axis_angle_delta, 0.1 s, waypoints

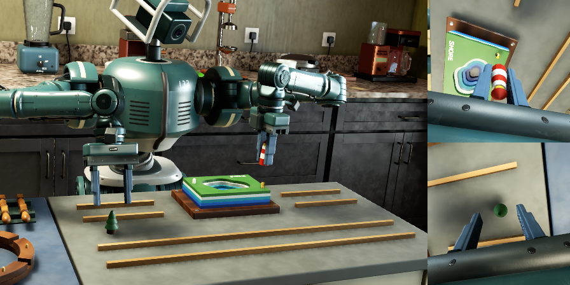R 481 -217 77, 32 1 -95, 3 -100 0, 56. L 406 184 134, 2 -1 -100, 100 9 2, 23. Base. Camera 1707 -528 537, -89 39 -25, 38 92 8

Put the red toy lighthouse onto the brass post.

right position: 0.0 0.0 0.1; rotation: 0.13 0.39 0.91 0.5
left position: -0.1 0.4 -0.5; rotation: 0.19 0.31 0.93 2.1; gripper: 1.7
base: 0.1 0.0 0.0
